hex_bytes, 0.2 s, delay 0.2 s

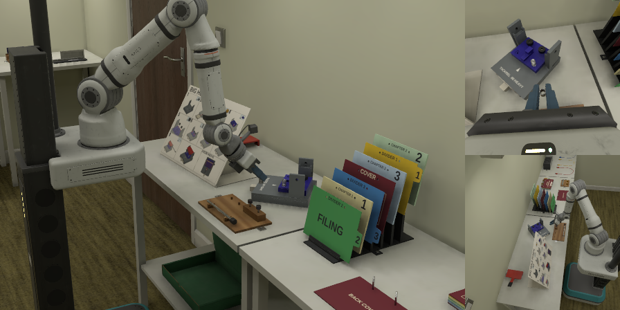R 92 736 1835, 61 73 31, 45 0 -89, 12. Base. Camera 850, 0 34 94, 100 0 0

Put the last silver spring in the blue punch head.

9626F796C800800800EB0800800800
